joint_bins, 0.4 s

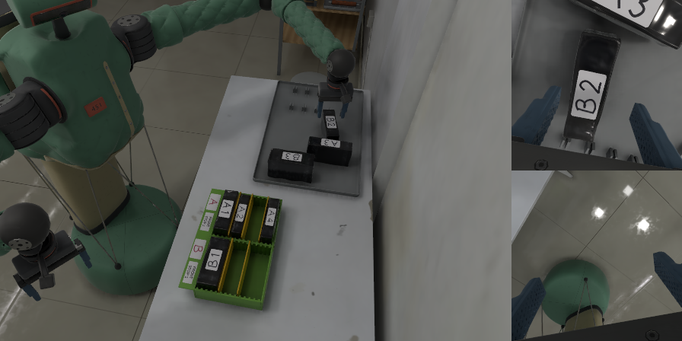R joints 108 92 -91 131 101 -103 59, 484 -498 234, 0 0 -100, -32 -95 0, 110. L joints 95 66 -94 104 92 -90 -22, 746 441 132, -1 0 -100, -87 -49 1, 71. Torso joints 524. Camera 1077 -667 1104, -33 58 -75, 86 50 1

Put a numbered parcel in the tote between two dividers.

128 128 128 128 128 128 128 255 124 131 128 126 126 131 124 164 128
